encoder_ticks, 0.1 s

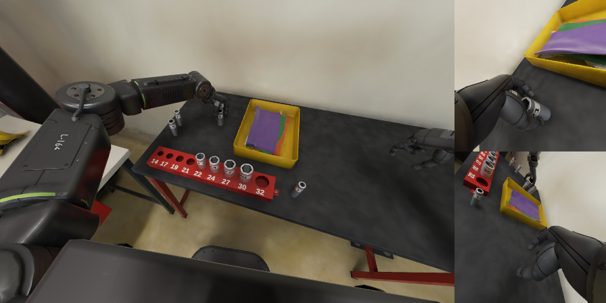R joints 91 98 -80 111 108 -65 -37, 418 -420 177, 10 -10 -99, 70 71 0, 25, tips 12 13 105, 13 66 105, 5 37 62, -8 34 56, -18 33 50. L joints 92 28 -105 68 88 -41 14, 675 116 63, 0 0 -100, -87 49 0, 41, tips 13 -12 104, 20 -66 105, 5 -66 105, -8 -34 55, -18 -33 50. Torso joints 590. Base. Head 8 52. Camera 128 9 503, 61 9 -79, 14 -99 0
3082,3167,1132,3317,3278,1314,1630,25,12,13,105,13,66,105,5,37,62,-8,34,56,-18,33,50,3093,2369,851,2820,3055,1581,2204,41,13,-12,104,20,-66,105,5,-66,105,-8,-34,55,-18,-33,50,590,0,0,2048,2139,2639

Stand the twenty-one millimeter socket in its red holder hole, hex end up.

3082,3167,1132,3317,3278,1314,1630,25,12,14,105,13,65,105,5,37,62,-8,34,55,-18,33,50,3091,2371,854,2814,3060,1580,2193,41,13,-12,104,20,-66,105,5,-66,105,-8,-34,55,-18,-33,50,590,0,0,2048,2140,2639
